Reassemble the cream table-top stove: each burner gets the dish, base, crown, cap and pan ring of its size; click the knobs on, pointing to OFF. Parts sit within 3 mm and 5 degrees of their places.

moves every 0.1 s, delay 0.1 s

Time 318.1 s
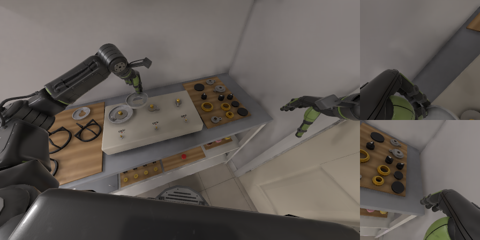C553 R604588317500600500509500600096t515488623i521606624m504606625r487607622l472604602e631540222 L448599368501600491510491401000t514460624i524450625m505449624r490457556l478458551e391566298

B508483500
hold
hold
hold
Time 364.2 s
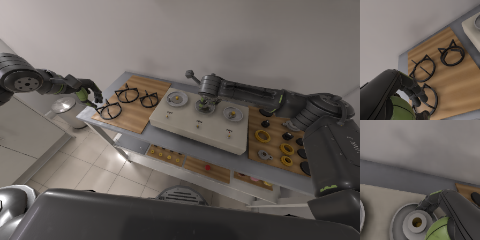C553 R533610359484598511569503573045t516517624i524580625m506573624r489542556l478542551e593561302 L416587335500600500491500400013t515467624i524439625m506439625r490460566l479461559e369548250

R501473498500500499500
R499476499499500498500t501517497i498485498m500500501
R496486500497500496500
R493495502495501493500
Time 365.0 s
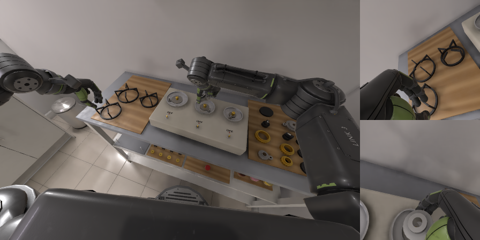C553 R529600359497600502570501571045t515518624i524581625m506573625r489542556l478542551e583554306 L416587335500600500491500400013t515467624i524439625m506439625r490460566l479461559e369548250

Rt502517497i498483498
Rm500499500
Rt502519496i498482497m500497500
hold
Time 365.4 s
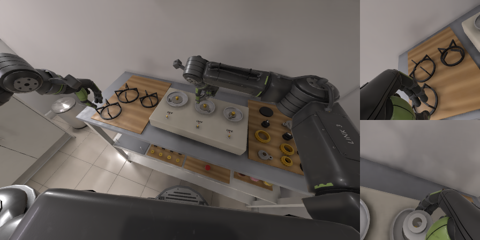C553 R528600359500600500571500571045t515517624i524580625m506573625r489542556l478542551e580553308 L416587335500600500491500400013t515467624i524439625m506439625r490460566l479461559e369548250

R501500498501499501500
R507505497505499506500t503518497i498486498m500499500
R513511496508498511500
R513514495507498512500t503516497i499487498m501500500
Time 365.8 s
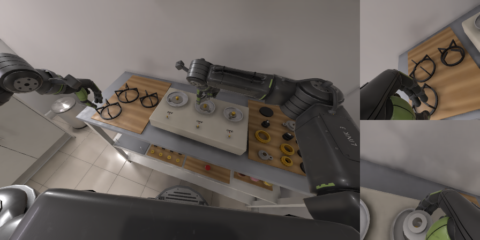C553 R530602359495600505570500572044t515517624i524581625m506572625r489542556l478542551e583554306 L416587335500600500491500400013t515467624i524439625m506439625r490460566l479461559e369548250

R509514496506499509500t503515498
R504513498503499505500
R501513499i498485498
R500511499500500500500
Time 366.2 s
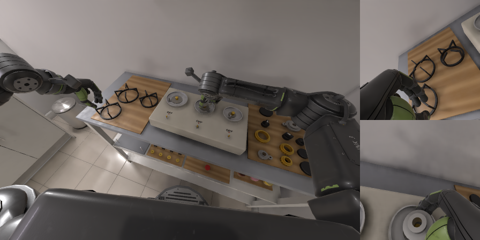C553 R532609359483598511568504573045t515517624i524581625m507573625r489542556l478542551e592560302 L416587335500600500491500400013t515467624i524439625m506439625r490460566l479461559e368548250

R501510498t502514498i498487499
R501509498m500501501
R501510498t502515498i498484498e500501500
R501511498t502517497m500501501
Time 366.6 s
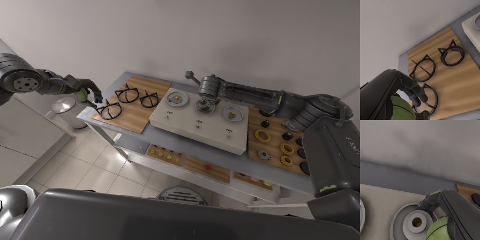C553 R533611359484598512568502573044t516517624i524580625m507572624r489542556l478542551e593562302 L416587335500600500491500400013t515467624i524439625m506439625r490460566l479461559e369548250

hold
Rt501518497i499488499m499497500r500501500
hold
R501509498
R501504497
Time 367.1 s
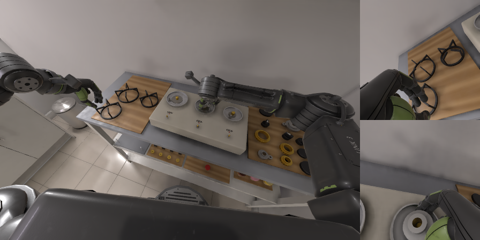C553 R533611360484598513568502573044t515516624i524580626m506571623r490543556l478542551e593561302 L416587336500600500491500400013t515467624i524439625m506439625r490460566l479461559e369548251

R501498497
R501488498
R501478498
R501472498t502515497i498488498m501499499
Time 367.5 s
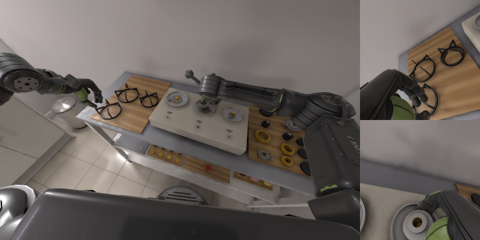C553 R532610359484598511568503573043t515517624i525580626m506570624r490543556l478542551e593560302 L416587335500600500491500400013t515467624i524439625m506439625r490460566l479461559e369548250

R500475499499500499500t502513498m501500500
R497484500497501496500t502512498i498489499
R493494501495502493500
R492499502495501491500t502513498i499488498
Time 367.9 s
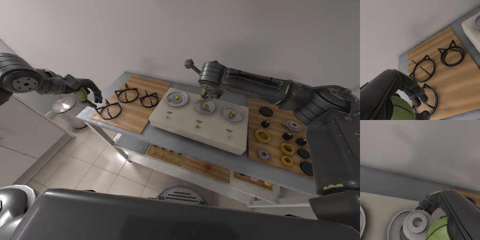C553 R532600359486599509568503573044t515517624i524581626m506571624r490543556l478542551e591556303 L416587335500600500491500400013t515467624i524439625m506439625r490460566l479461559e369548250

R493499502495501491500i499487498m500499499
R495499500496501493500
R496499499497501496500
hold
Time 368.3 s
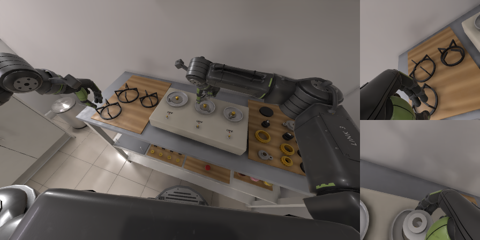C553 R529600359498600502570500571043t515517624i525580625m506571624r490543556l478542551e582553307 L416587335500600500491500400013t515467624i524439625m506439625r490460566l479461559e369548250

R501498499500500499500
Rt502514498i498487499m500499500
R501499499500500500500
R500499499t503514498e498495501
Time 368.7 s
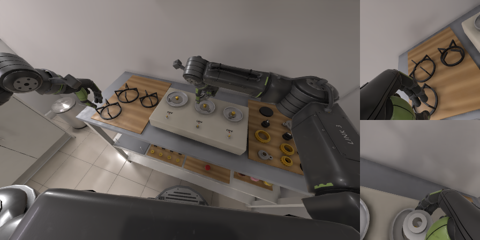C553 R529600359500600500570499571043t515517624i525580625m506571624r490543556l478542551e580553308 L416587335500600500491500400013t515467624i524439625m506439625r490460566l479461559e369548250

R497499497500500501500e497495501
R494499494501500502500e498493501
R488500489503500504500e498493501
R484501484503500505500t502513498i498488498e497498501
